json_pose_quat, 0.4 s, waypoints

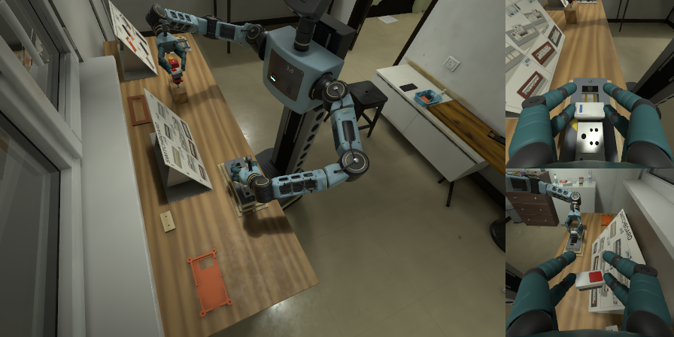R 472 -260 351, 15 87 -47, 99 -17 0, 36, tips 19 -26 131, 19 26 131, -19 27 131, -19 -28 131. L 436 161 120, -21 -82 -53, -97 25 0, 36, tips 19 26 132, 19 -26 131, -19 -28 131, -19 28 132. Base. Camera 805 606 933, -40 -42 -81, -79 60 9
{"right": {"position": [0.472, -0.260, 0.351], "rotation": [0.331, -0.657, -0.552, -0.392], "gripper": 0.036, "thumb": [0.019, -0.026, 0.131], "index": [0.019, 0.026, 0.131], "middle": [-0.019, 0.027, 0.131], "ring": [-0.019, -0.028, 0.131]}, "left": {"position": [0.436, 0.161, 0.120], "rotation": [0.381, 0.535, -0.693, 0.297], "gripper": 0.036, "thumb": [0.019, 0.026, 0.132], "index": [0.019, -0.026, 0.131], "middle": [-0.019, -0.028, 0.131], "ring": [-0.019, 0.028, 0.132]}, "base": [0.000, 0.000, 0.000]}

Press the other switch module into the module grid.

{"right": {"middle": [-0.019, -0.011, 0.113], "ring": [-0.019, 0.011, 0.113]}, "left": {"position": [0.437, 0.161, 0.116], "rotation": [0.379, 0.536, -0.694, 0.295], "thumb": [0.019, 0.026, 0.131], "middle": [-0.019, -0.009, 0.126], "ring": [-0.019, 0.008, 0.126]}}
